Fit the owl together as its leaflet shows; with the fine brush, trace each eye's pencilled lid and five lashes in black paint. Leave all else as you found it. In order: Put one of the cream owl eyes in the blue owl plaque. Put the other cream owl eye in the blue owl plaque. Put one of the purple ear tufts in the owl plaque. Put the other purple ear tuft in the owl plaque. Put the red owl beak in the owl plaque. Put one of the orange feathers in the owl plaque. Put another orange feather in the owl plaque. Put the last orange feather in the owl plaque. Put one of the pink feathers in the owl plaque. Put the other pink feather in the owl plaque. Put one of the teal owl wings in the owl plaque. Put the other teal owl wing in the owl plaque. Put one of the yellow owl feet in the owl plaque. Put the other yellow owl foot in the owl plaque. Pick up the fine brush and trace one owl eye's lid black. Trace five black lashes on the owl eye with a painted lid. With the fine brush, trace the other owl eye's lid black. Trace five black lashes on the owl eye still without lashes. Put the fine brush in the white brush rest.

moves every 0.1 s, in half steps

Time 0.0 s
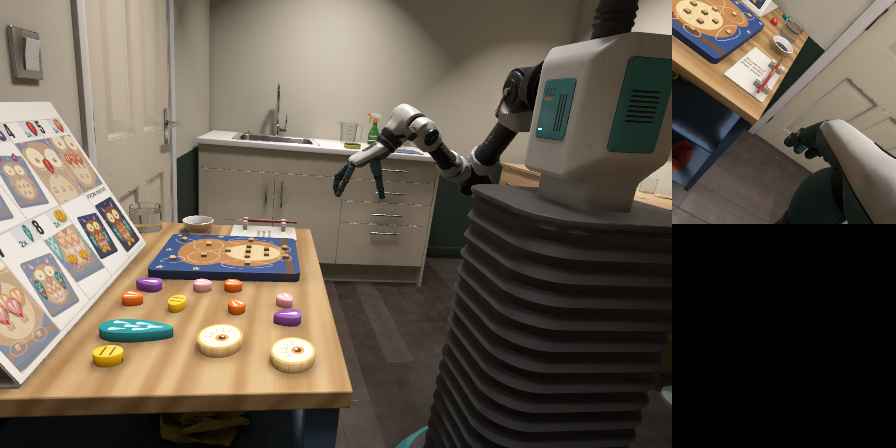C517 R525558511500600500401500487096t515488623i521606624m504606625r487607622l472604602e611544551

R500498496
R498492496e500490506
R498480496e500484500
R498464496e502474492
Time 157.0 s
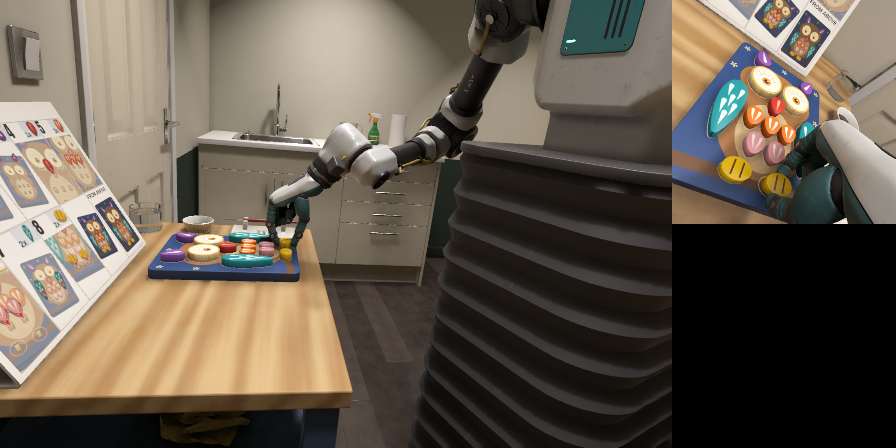C517 R484571444499600500400499501009t515531625i516564625m507545563r490542556l478542551e572512493

R500506498
hold
hold
hold
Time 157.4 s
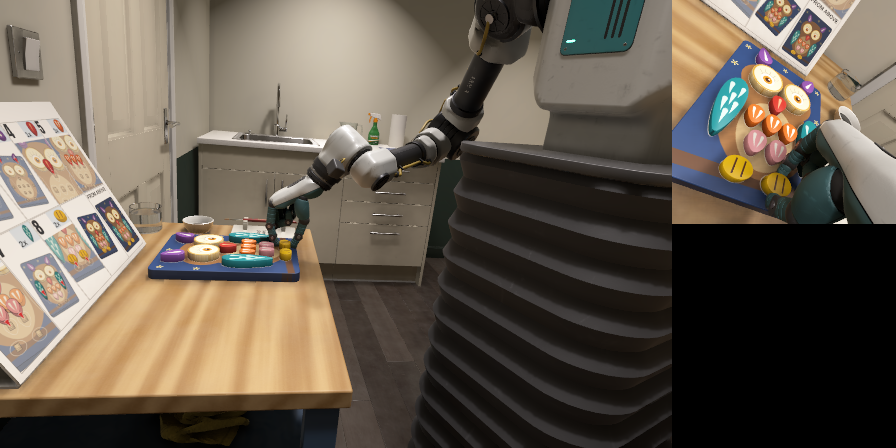C517 R484572444499600500400499501009t515531625i516564625m507545563r490542556l478542551e573513492

hold
R498498496
R496500496
hold
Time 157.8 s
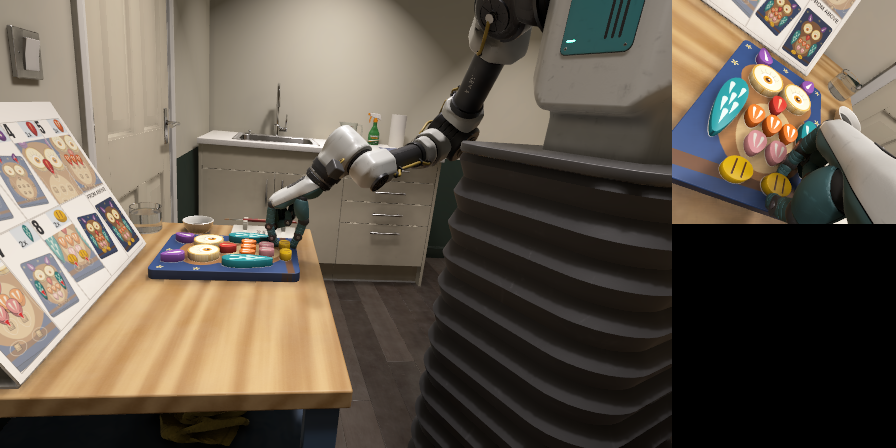C517 R484572444500600500400500501009t515531625i516564625m507545563r490542556l478542551e573513491

R498498496
hold
hold
Rt501506499i500494499r500501500
Rt500501500i500499500r500501500
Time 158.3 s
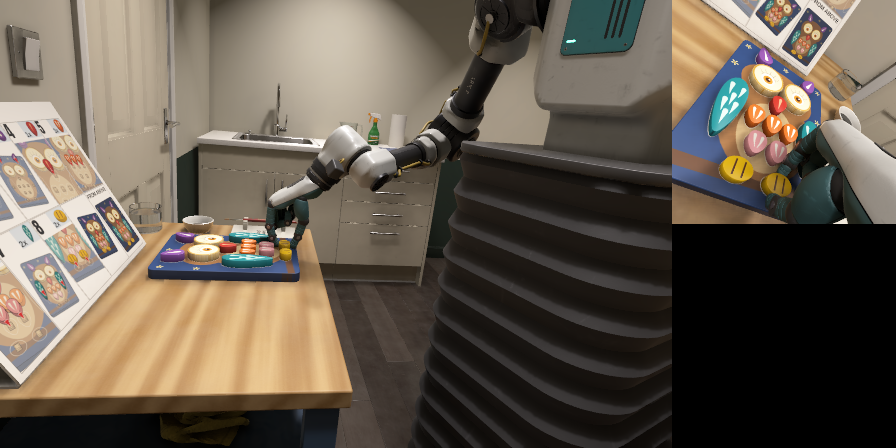C517 R484572444500600500400500501009t515530625i516564625m507545563r490542556l478542551e573513491

Rt500498500i500502500r500499500
Rt500497500i500504500r500499500
Rt500496500i500505500
Ri500502500
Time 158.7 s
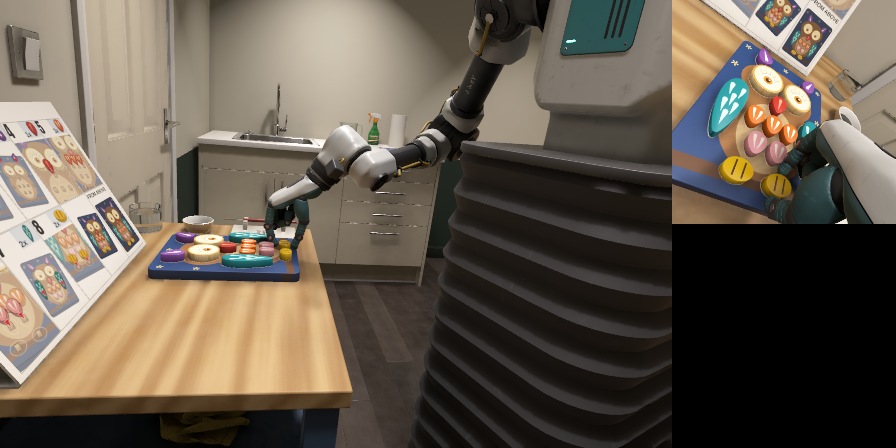C517 R484572444500600500400500501014t515527625i515568626m507545563r490542556l478542551e573513491

hold
hold
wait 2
R500492496
R500476496
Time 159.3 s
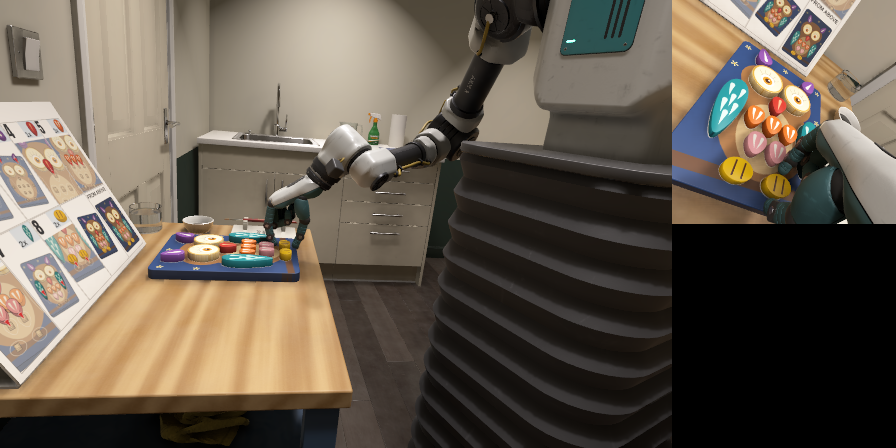C517 R484571443499600500400499501016t515525625i515568626m507545563r490542556l478542551e573513491

R498464498t500498500m500500501
R498464498t500499500m500499505r500498503l500499501
R500474498i500501500m500498507r500499506l501498505
Rm500498507l500498504
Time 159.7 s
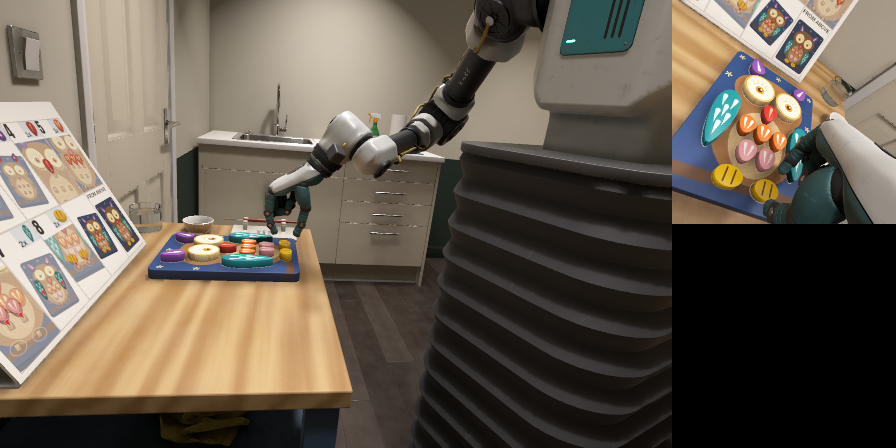C517 R484565444499600500400499501017t515524625i515569626m507543568r490540561l478540554e567505498

Rm500500506r500500503l501499506
Rr500500502
Rr500500502l501500503
Rm499500502r500500502
Rr500500502l500500501
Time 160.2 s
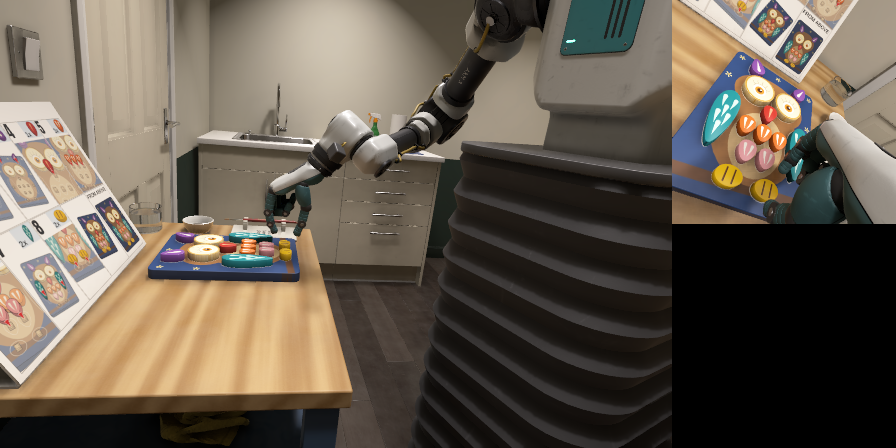C517 R484565444500600500400500501017t515524625i516569626m506543574r490540565l479539559e567504498

R498498496m500500501r500500502
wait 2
Rt500501499
Rt500498500i500503501m500500502
R498498496t500488502i500514502m499500516
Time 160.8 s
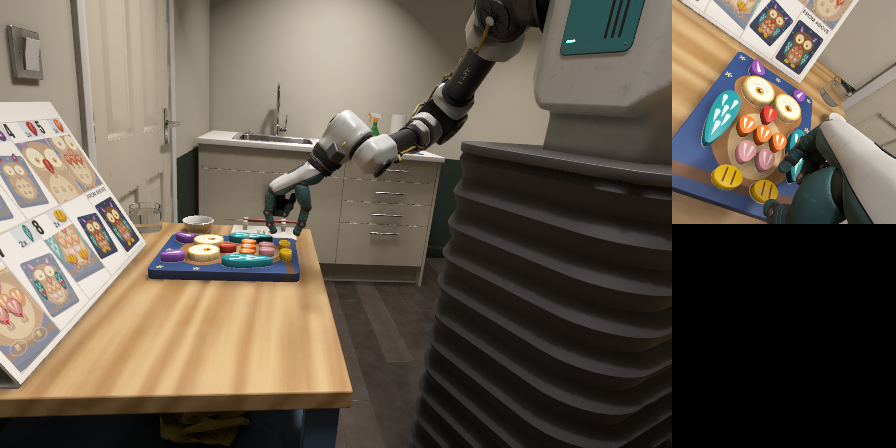C517 R484565444499600500400500501019t515523625i516572626m506543576r490540566l479539559e567505498

Rt500475501i502525501m498517538
Rt500469498i505527498m497546546
Rt500476496i505520496m499554531
Ri506512497m502544511
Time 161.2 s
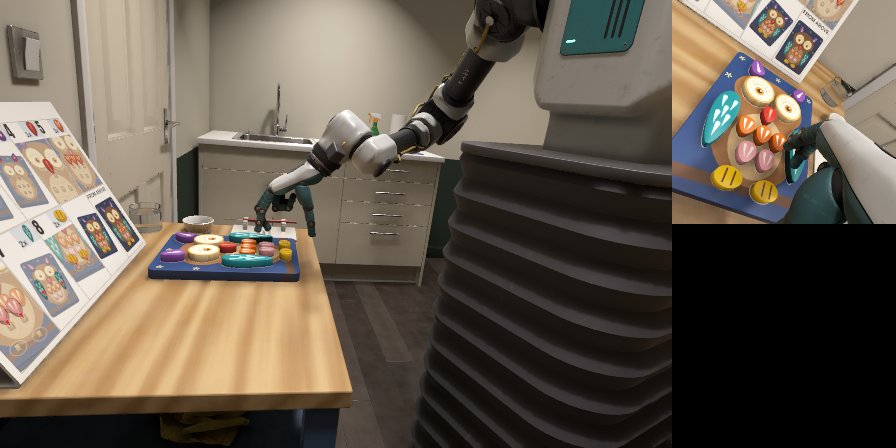C517 R483565444500600500400500501090t515491624i520602625m504591626r490540566l479539559e567505498

Rm503523501
hold
hold
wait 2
R498498500500502500500t500502501i500498501m500499500
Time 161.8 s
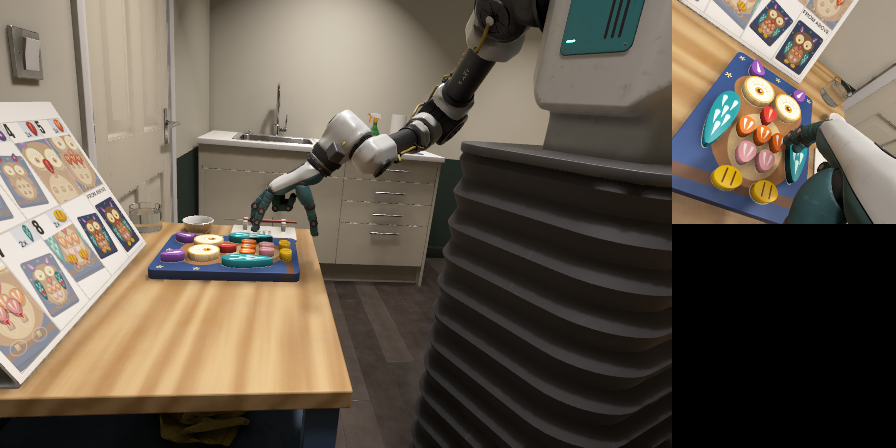C517 R483565444500600500400500501096t515488623i524606624m507606626r490540566l479539559e567505498

R490498514500518500500t500518502i500484502m500488500
R479498533500538500500
R471498547500554498500m500490499
R466498557502562498500t500510499i500492499m500489499
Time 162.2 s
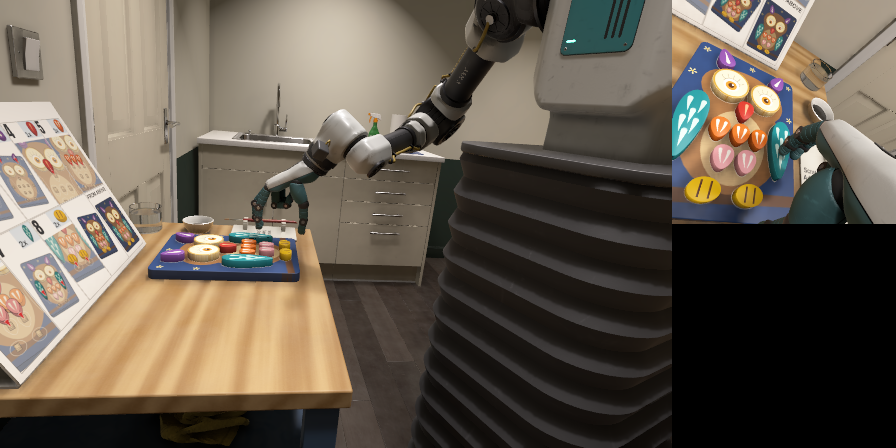C517 R481565448500600499402500518074t515504625i524591626m507595626r490540566l479539559e564505497

R464498559502566500500t500513500i500491500m500488500
R466498561500566500500t500514500i500490499m500488500
R466498561500566500500t500511500i500489500m500488500
R464496561502566500500t500509500i500488500m500488500
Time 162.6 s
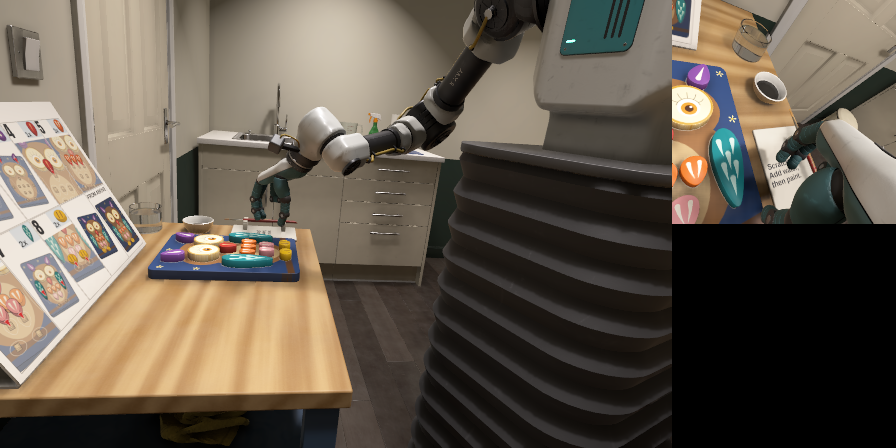C517 R473565462500600499423500564043t515520625i524578625m507579625r490540566l479539559e558509494

R464498561502568500500t500509500i500488500m500488500
R466496559502566500500t500499500i500498500m500498500
R466496559502566500500t501504499i500497499m500497499r500500499l500500499
R468498557500562500500t500503500i500495500m500495500r499500500l500499500
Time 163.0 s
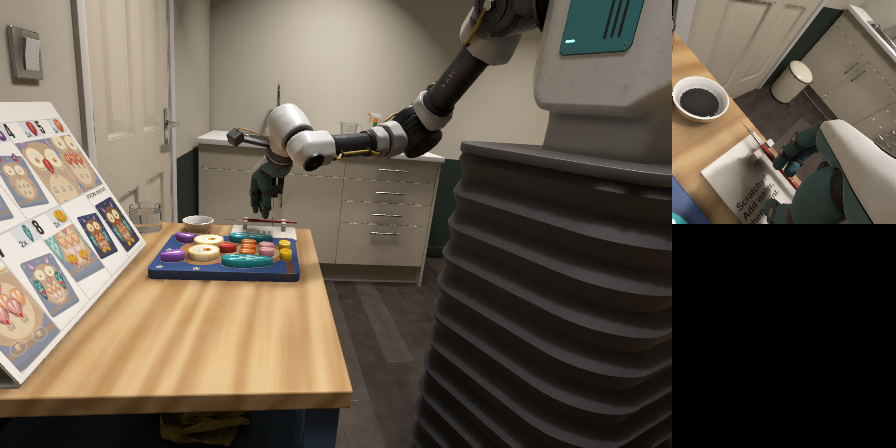C517 R466565475500600500461500592030t515525624i524570625m507570625r490540566l479539559e549514487

R475498545500550500500t500503500i500497500m500498500
R483496532502534500500t500506498i500496499m500497499r500500498l500500498
R492496514502518500500t500501500i500499500m500499500r500500501l501500500
R498496504t500504499i500497499m500497499r500500499l500500499
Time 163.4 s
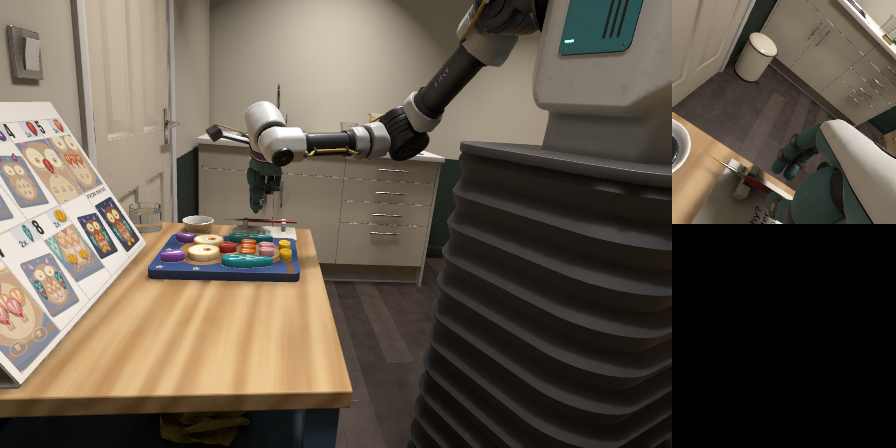C517 R461565483500600500487500599019t515531623i524564625m507566625r490540565l479539558e543515482

Rt500498501i500501501m500501501r500500501l500500501
Rt500504500i500498500m500498500r500500499l500500499
Rt500499500i500501500m500500501r500500501l500500501
Rt500498500m500499500
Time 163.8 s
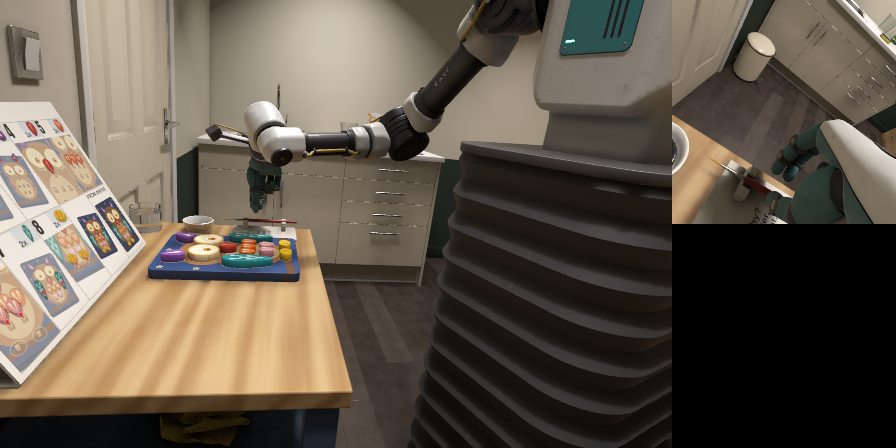C517 R462565483500600500487500599017t515532624i524564625m507565625r490540565l478539559e543515482

Ri500501500
R502496500t500498501
hold
hold
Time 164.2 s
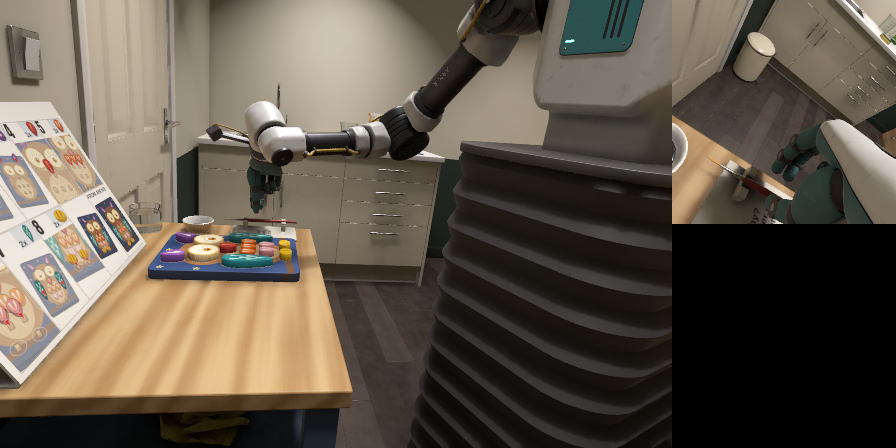C517 R462565483500600500487500599020t515529625i524564625m507564625r490540566l478539559e543515482

hold
R502510498500498500500
R502522498500496500500
R502528498500496500500
R500526498500496500500
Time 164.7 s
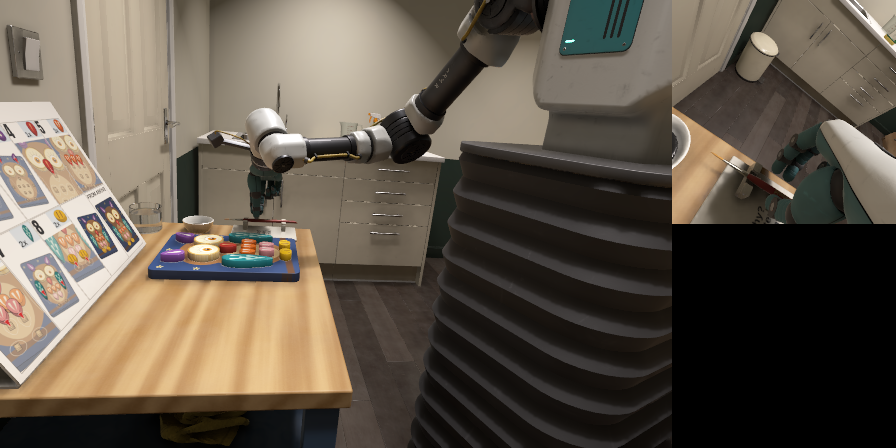C517 R462568483500600500486500599020t515529625i524564625m507564625r490540566l478539559e544517481

R500522498
R502516498
hold
R500500498
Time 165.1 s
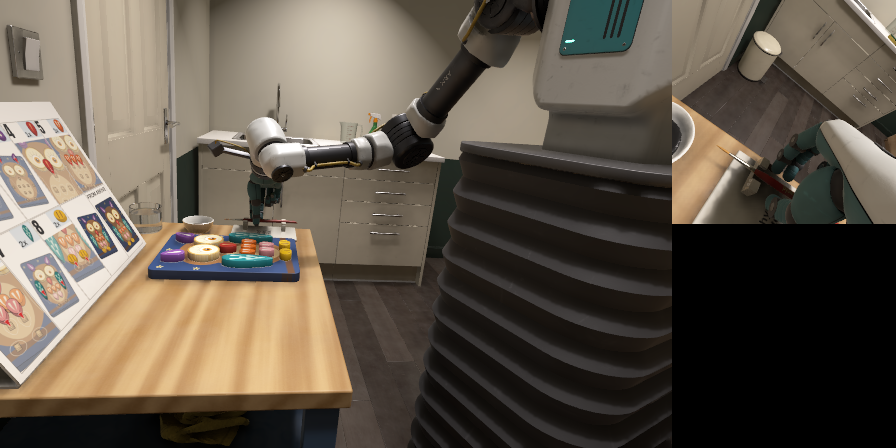C517 R462573483500600500484500599020t515529625i524564625m507564625r490540566l478539559e545519479

hold
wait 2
Rt500506499i500496500m500495500
hold
Rt500505500i500496500m500495500
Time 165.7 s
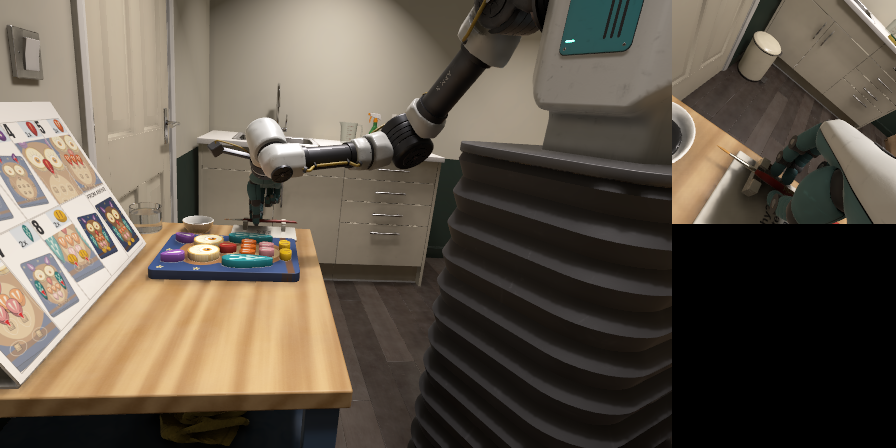C517 R462573483500600500484500599012t515534624i524561625m507560625r490540566l478539559e545519479

Rt500503500i500496500m500495500
Rt500503500i500496500m500495500
Rt500504500i500496500m500495500
Rt500499500i500496500m500497500
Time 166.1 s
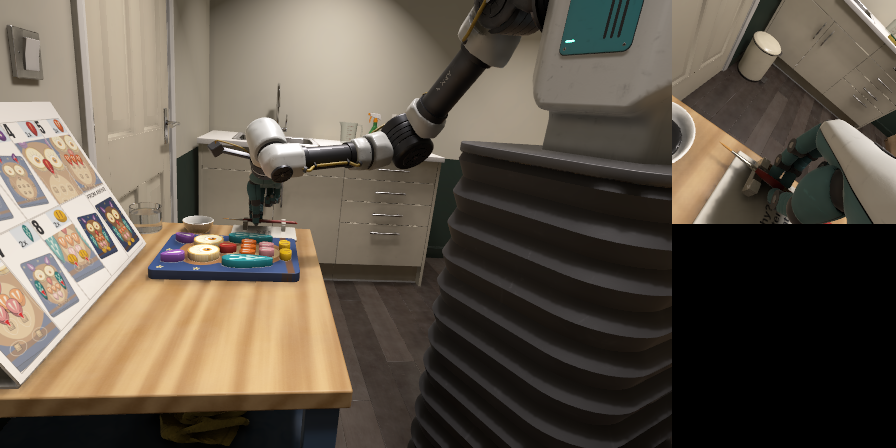C517 R462573483500600500484500599006t515536625i524557625m507556626r490540566l478539559e545519479

Rt500501499i500499500m500499499
Rt501507498i499499499m499497498r500500499l501500499
Rt501512497i499498499m499496498r500500497l501500497
Rt501512497i499496499
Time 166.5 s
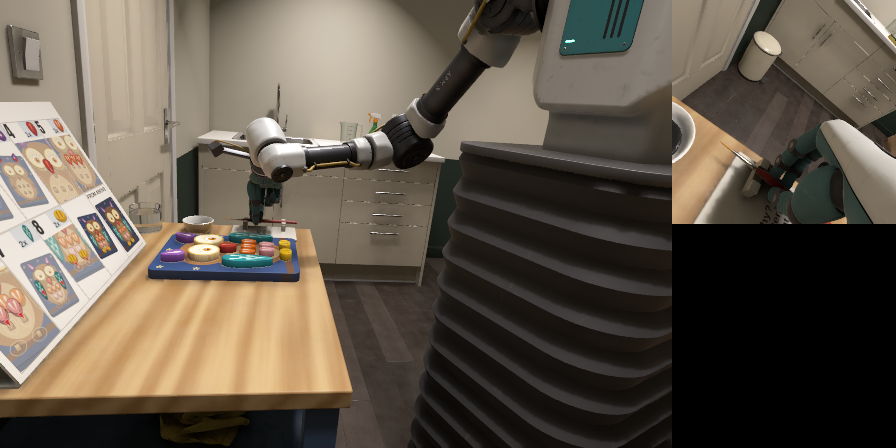C517 R462573483500600500484500599004t515537624i523557625m506555625r490540564l479539558e545519479

Rm500495498r500500497l501500497
Ri499494498m500494497r500500497l501501497
hold
Rr500500497l500500498
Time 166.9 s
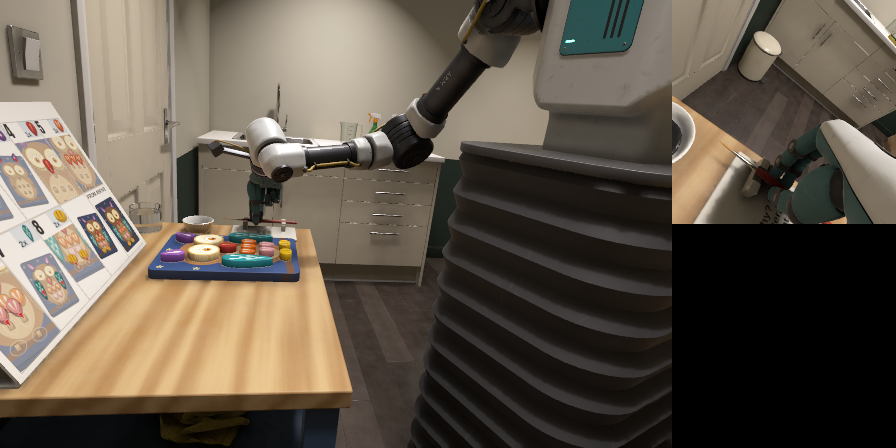C517 R462573483500600500484500599004t515537624i523556625m506555625r490540561l479540554e545519479

Rt500509497i498495498m499495497l500500498
Rt501512496
Rm499495498
hold
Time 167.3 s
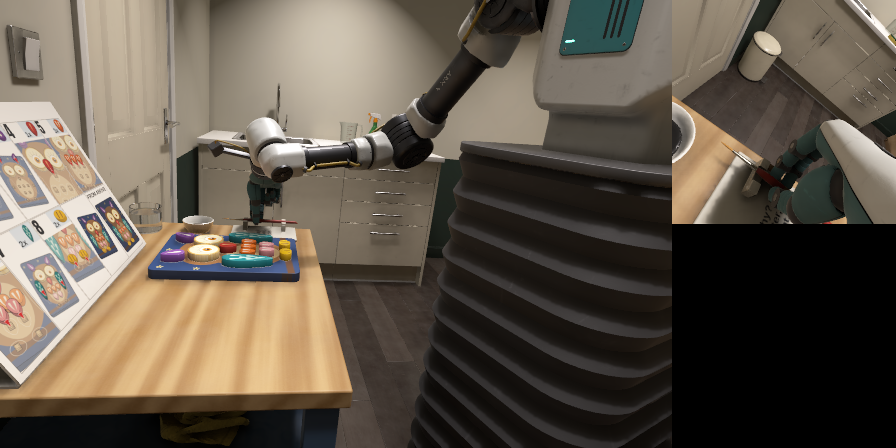C517 R462573483500600500484500599004t515537624i522557625m505555625r490540559l479540553e545519479

hold
hold
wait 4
R502484498
R502472498
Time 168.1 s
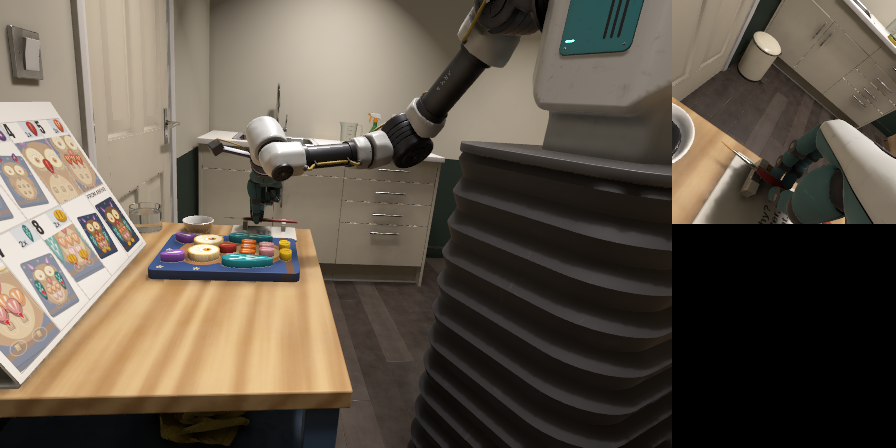C517 R462571483500600500484500599004t515537624i522557625m505555625r490540559l479540553e545518479

R500466498
R500468498
R500474498
R500480498
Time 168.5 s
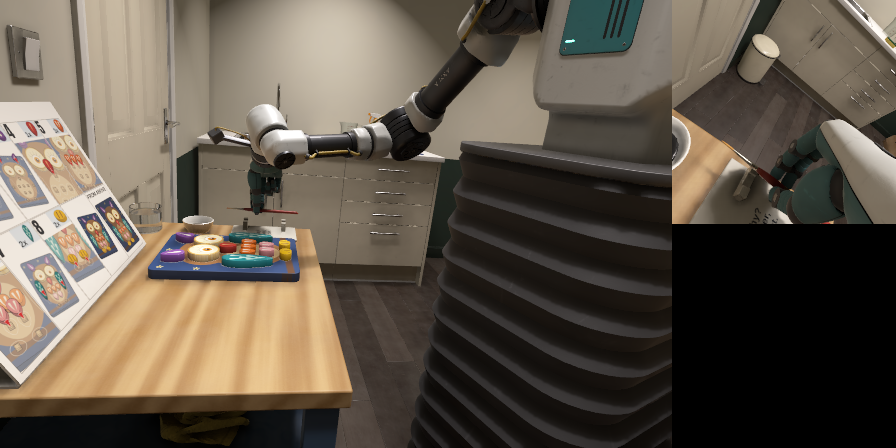C517 R462566483500600500484500599004t515537624i522557625m505555625r490540559l479540553e544515483

hold
hold
hold
R490484498504492498500
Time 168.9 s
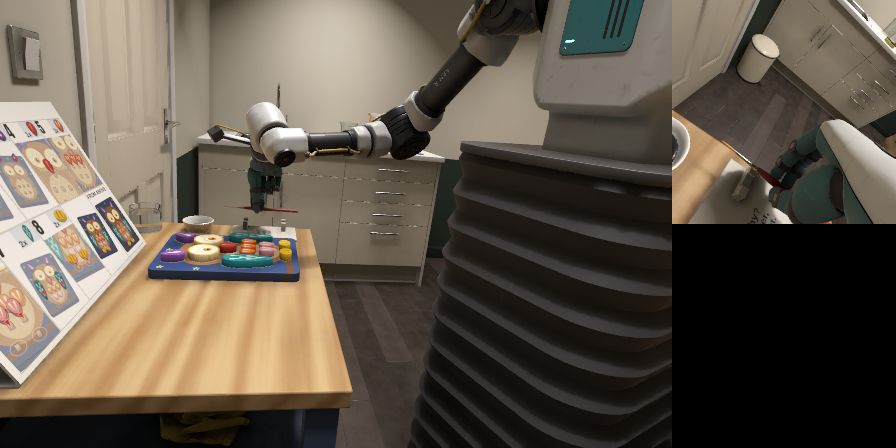C517 R462565483500600500484500599004t515537624i522557625m505555625r490540559l479540553e543514483

R478474495506484494500
R464474493510476492500
R454482493512468490500
R450486493514464490500
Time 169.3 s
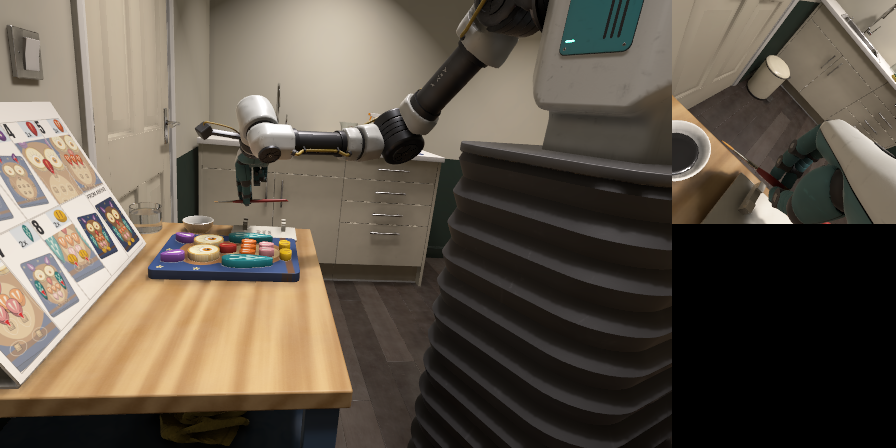C517 R454561482505600508465495594004t515537624i522557625m505555625r490540559l479540553e539517478

R450486493514464490500
R450488493514464490500
R450486493514466488500
R452486493514464488500
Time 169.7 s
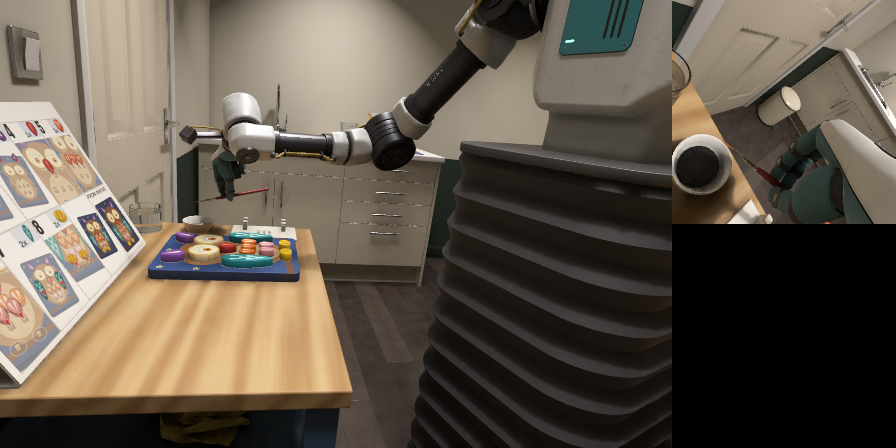C517 R444559482510598519443490582004t515537624i522557625m505555625r490540559l479540553e534519470

R452486491514464490500
R452486493514464490500
R450486493514464490500
R450486493512464490500
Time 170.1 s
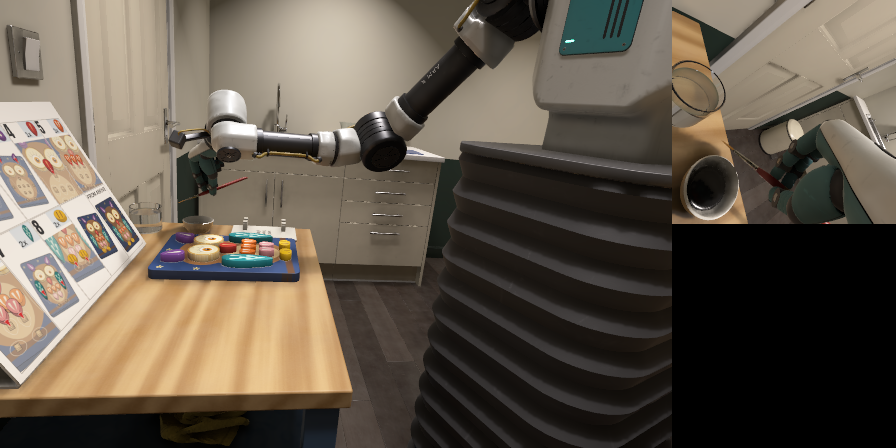C517 R433557481511594531423488563004t515537624i522557625m505555625r490540559l479540553e528519463

R452486493512464490500
R454484493514464490500
R454486493514464490500
R454486493514464490500
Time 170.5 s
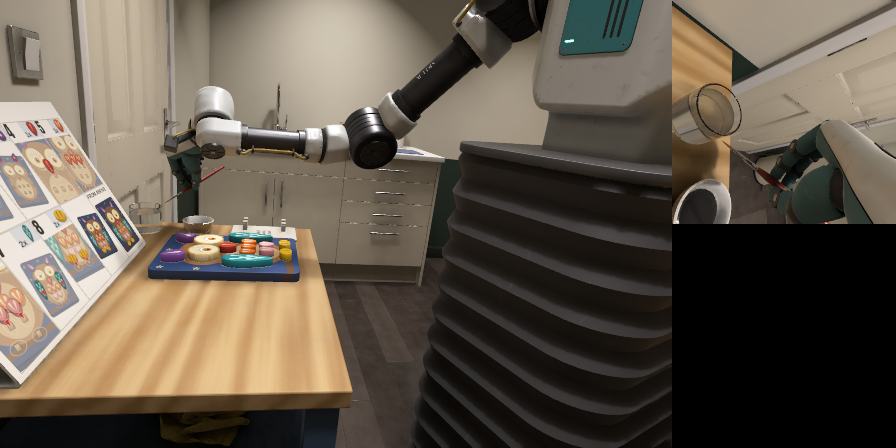C517 R425555480509591541411489544004t515537624i522557625m505555625r490540559l479540553e522518458

R452486493514464490500
R452486493512464490500
R454486493512464490500
R456486495512464490500
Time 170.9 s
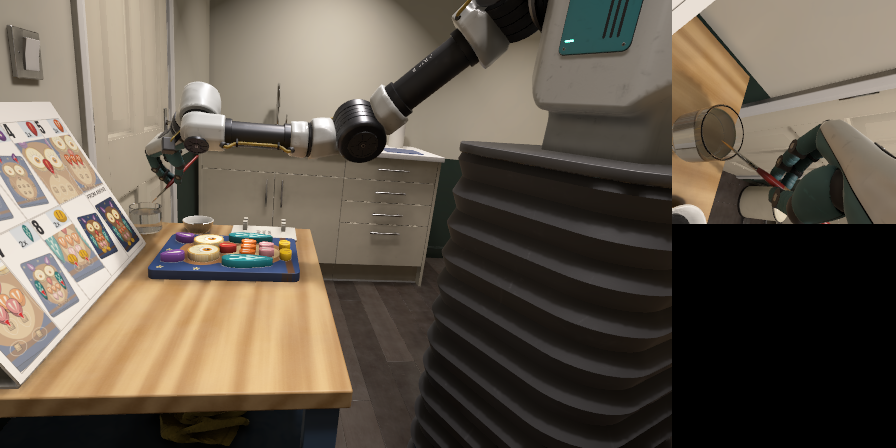C517 R413552479503585552401494516004t515537624i522557625m505555625r490540559l479540553e516514453

R456486495512464490500
R462486495512468492500
R470490495510474494500
R484512496506486496500
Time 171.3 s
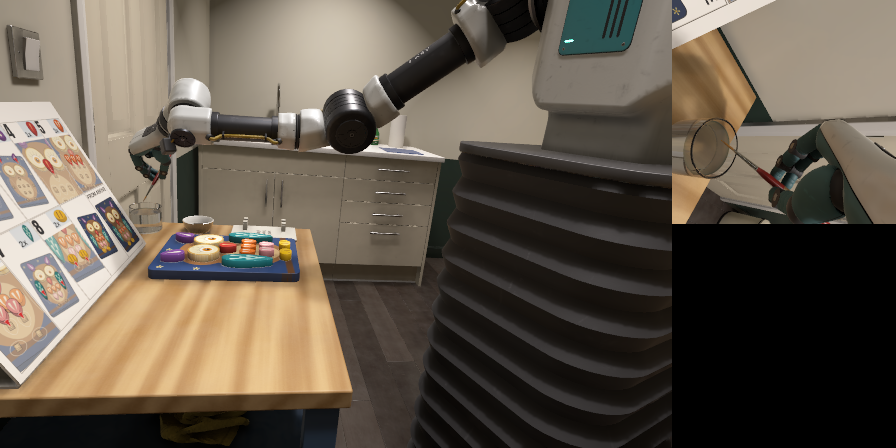C517 R405551478497581559400500495004t515537624i522557625m505555625r490540559l479540553e511510449

R496532498
R504540498
R504532500
R504516504
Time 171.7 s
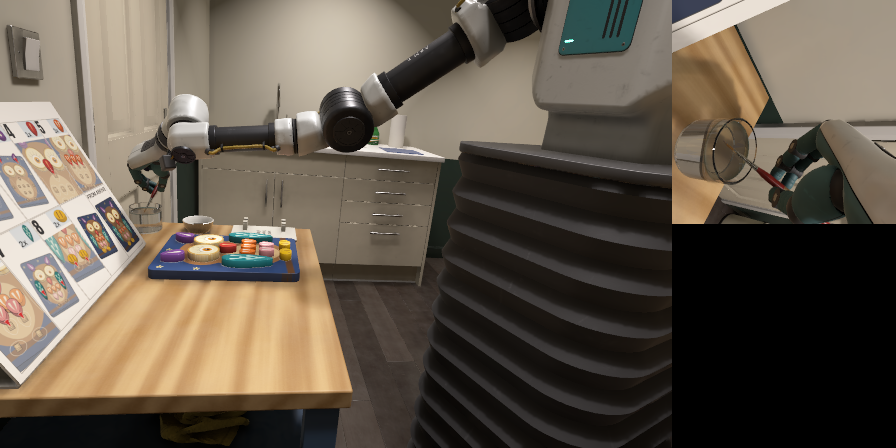C517 R404559478497581559400500494004t515537624i522557625m505555625r490540559l479540553e509509446

R504498506
R504472506
R508454502
R528450505
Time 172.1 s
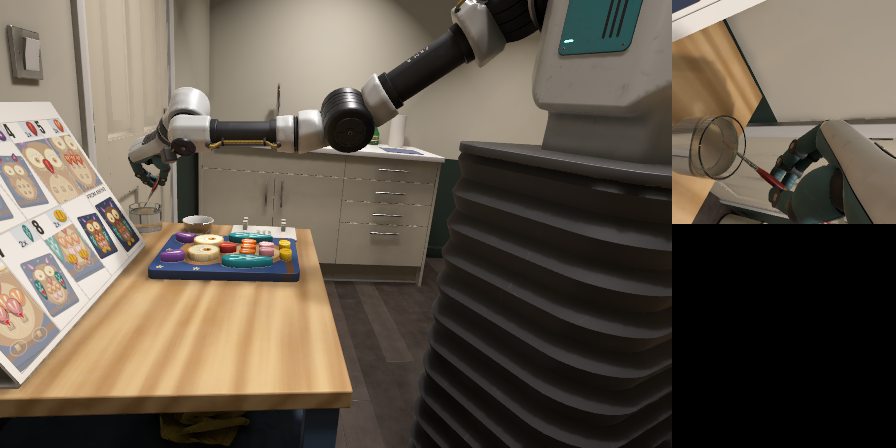C517 R405554479496581559400500494004t515537624i522557625m505555625r490540559l479540553e510509448

R554462509
R582478516
R598490519
R602498517
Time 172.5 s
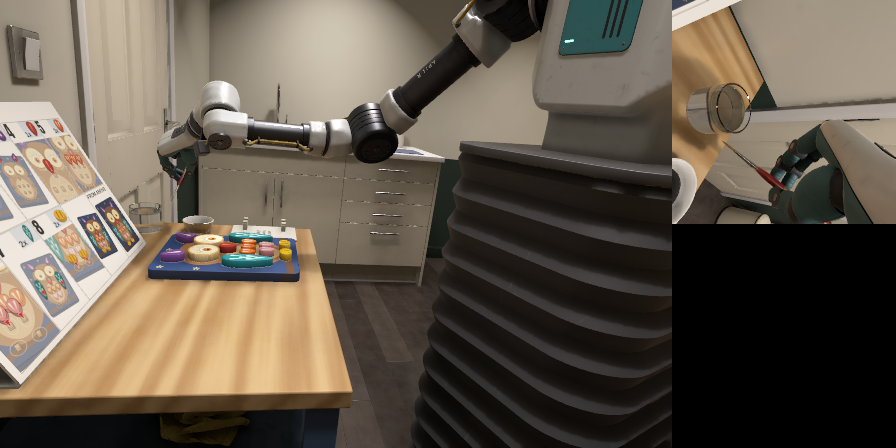C517 R421550483496581559400499494004t515537624i522557625m505555625r490540559l479540553e524515465

R594504515
R562522508
R528542503
R506554498
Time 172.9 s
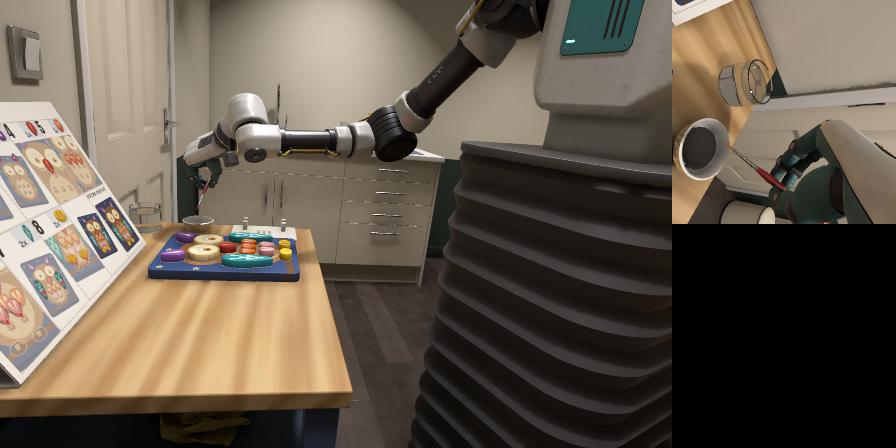C517 R432556484496581559400500494004t515537624i522557625m505555625r490540559l479540553e535515477

R500554498
R500546498
R502534500
R502518504
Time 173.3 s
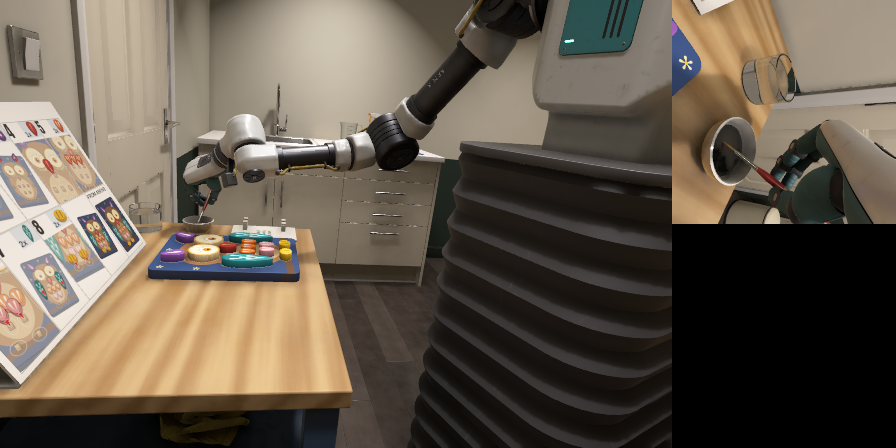C517 R432566485497581559400500495004t515537624i522557625m505555625r490540559l479540553e536519472

R502504506
hold
hold
hold
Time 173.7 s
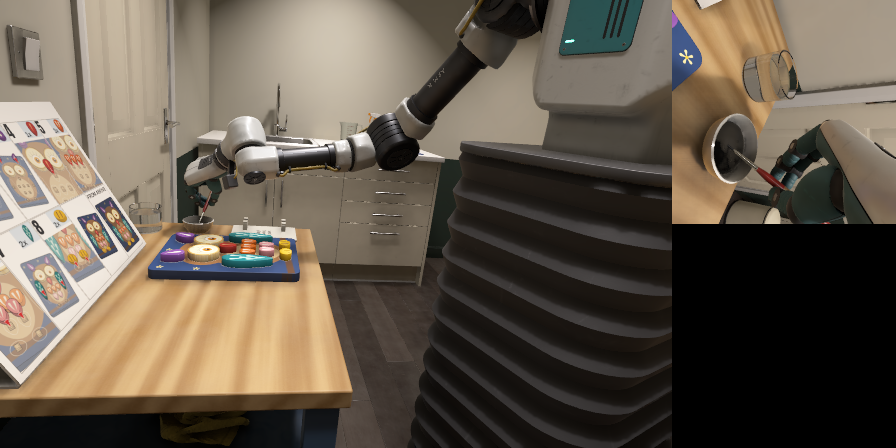C517 R432566485497581559400500494004t515537624i522557625m505555625r490540559l479540553e536519472

hold
hold
hold
hold
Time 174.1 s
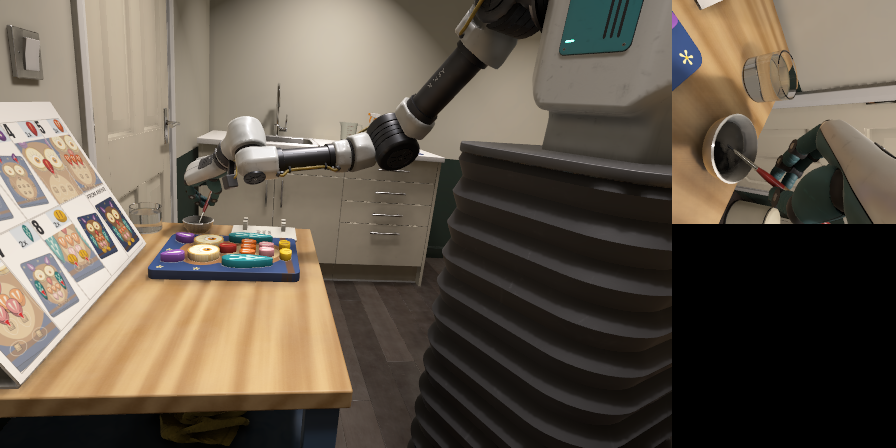C517 R432566485497581559400500494004t515537624i522557625m505555625r490540559l479540553e536519472

R502474500
R504454496
R506444486
R515454468
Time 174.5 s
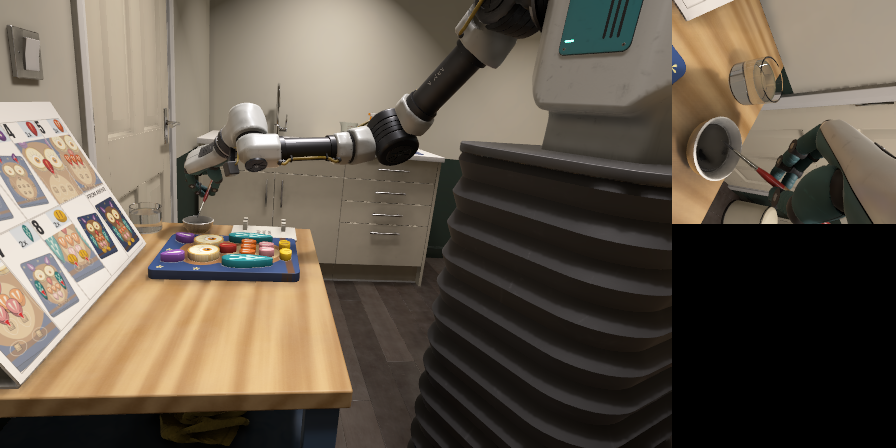C517 R432558484496581559400500494004t515537624i522557625m505555625r490540559l479540553e536517475

R524470443
R532486419
R537496407
R537496405
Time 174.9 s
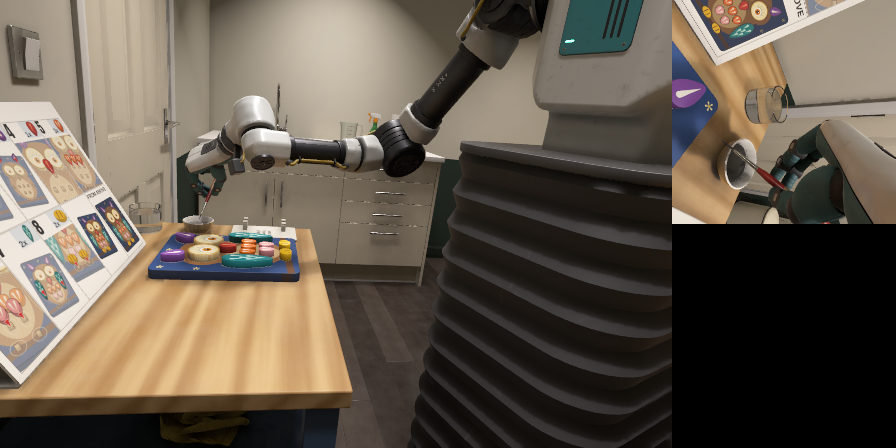C517 R439556468496581559400500494004t515537624i522557625m505555625r490540559l479540553e539522469

R537498405
R537498407
R537498405
R536498409
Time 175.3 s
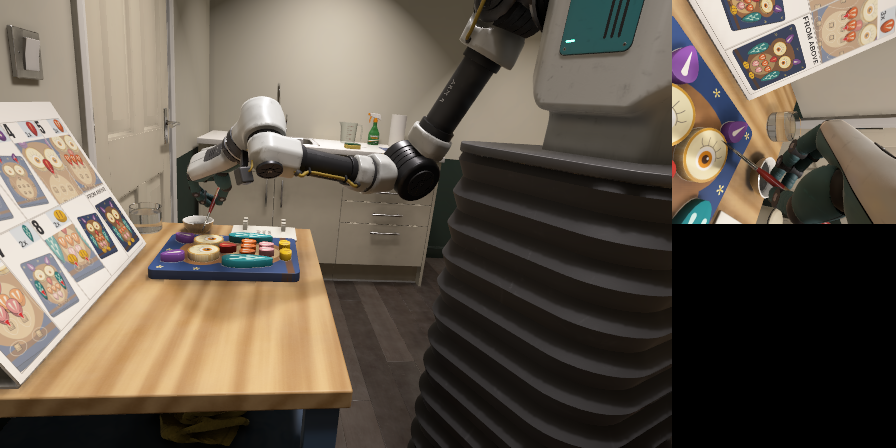C517 R446556449496581559400500494004t515537624i522557625m505555625r490540559l479540553e544531453

R534498413
R532500423
R521508449
R511514474
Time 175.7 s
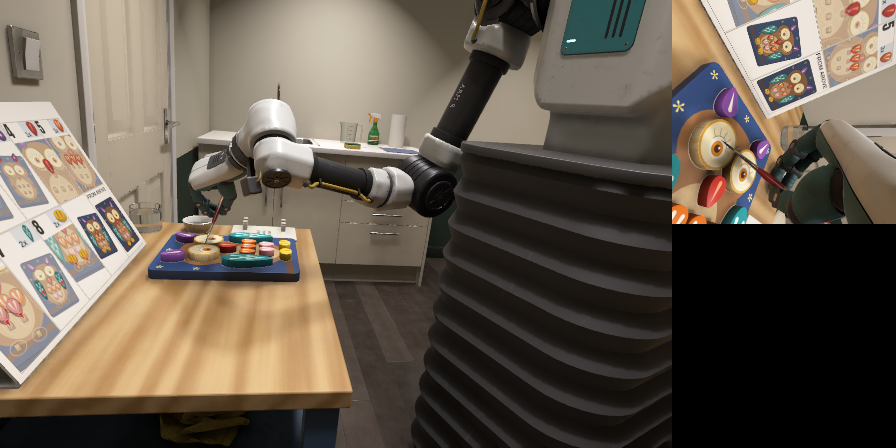C517 R452557436497581559400500494004t515537624i522557625m505555625r490540559l479540553e548536438

R504512494
R502504500
hold
hold
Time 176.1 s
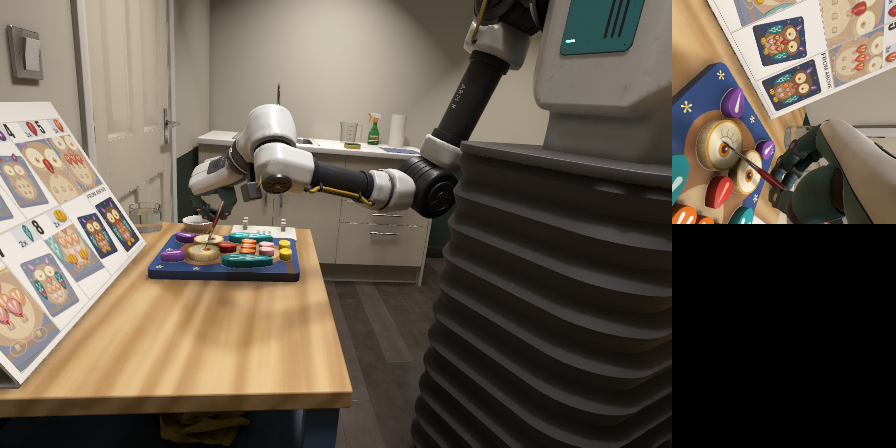C517 R452559436497581559400500494004t515537624i522557625m505555625r490540559l479540553e549536437

hold
R496502500
R494508504
R494508504
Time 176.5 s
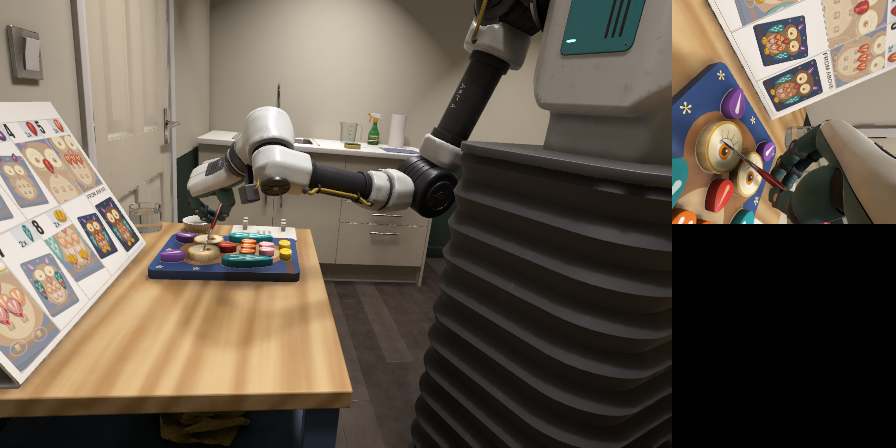C517 R451560436497581559400500494004t515537624i522557625m505555625r490540559l479540553e549536437

hold
hold
hold
R504496498
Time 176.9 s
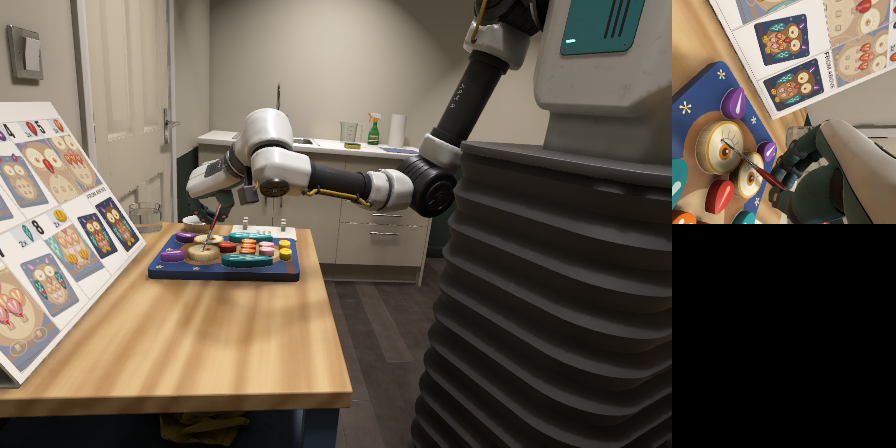C517 R450560437497581559400500494004t515537624i522557625m505555625r490540559l479540553e548536438

hold
R502496500
R498496500
R494496502
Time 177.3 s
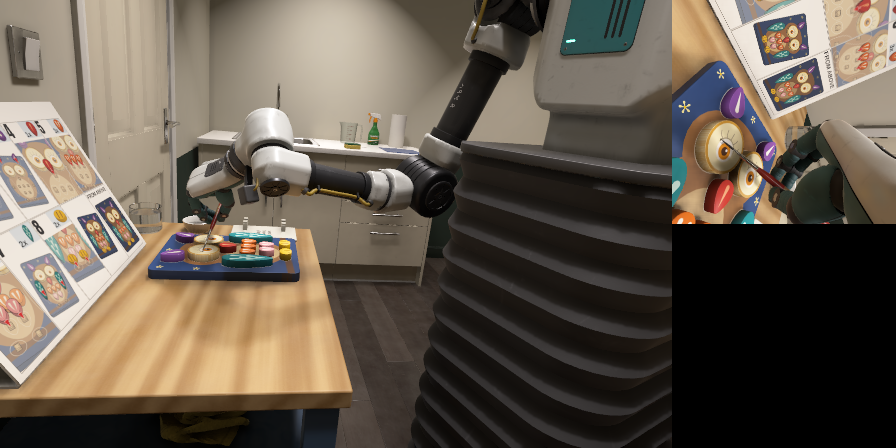C517 R450560437497581559400500494004t515537624i522557625m505555625r490540559l479540553e548536438

R494498502
R496498502
R496496502
R496496502
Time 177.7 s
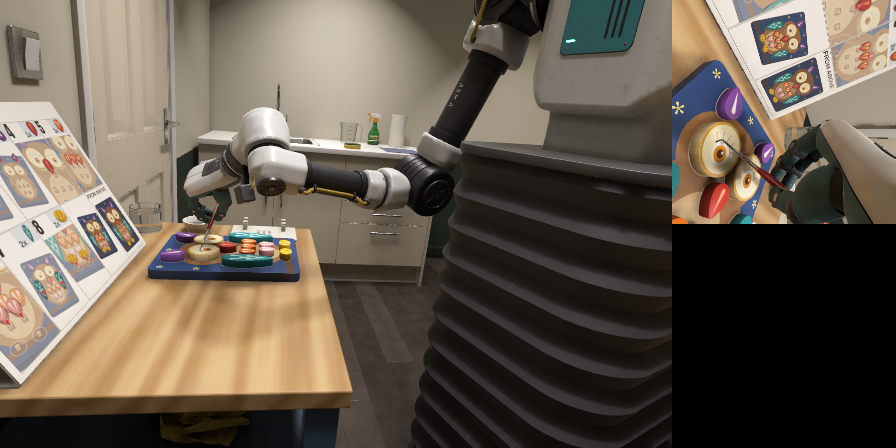C517 R449560437497581559400500494004t515537624i522557625m505555625r490540559l479540553e547535438

R498496504
R500498506
R500498506
R500496506
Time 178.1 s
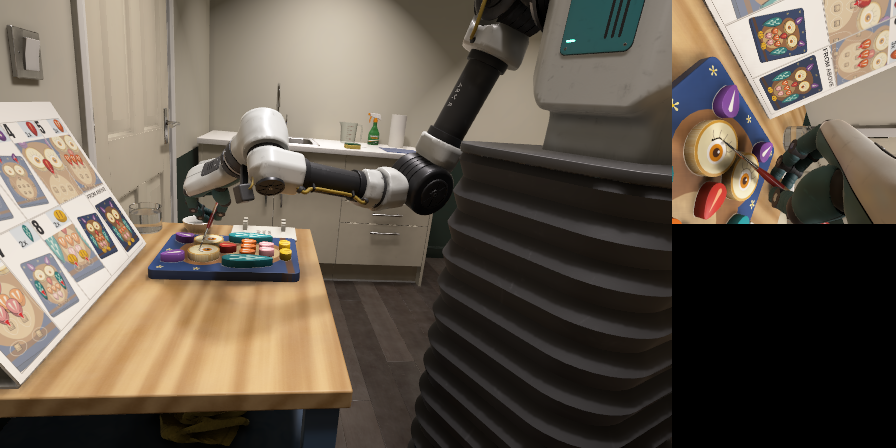C517 R448560439497581559400500494004t515537624i522557625m505555625r490540559l479540553e547535439

R500496504
R500496504
R500498504
R502498506
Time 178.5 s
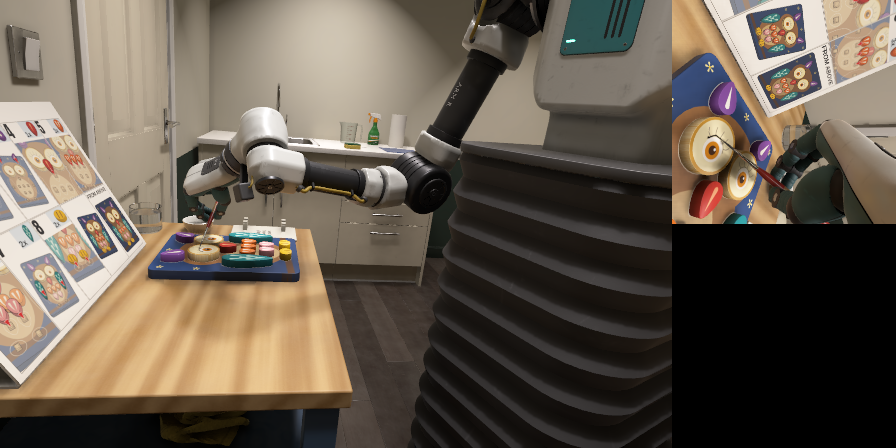C517 R448560440497581559400500494004t515537624i522557625m505555625r490540559l479540553e546535441

R504498506
R504496506
R504496504
R504496504
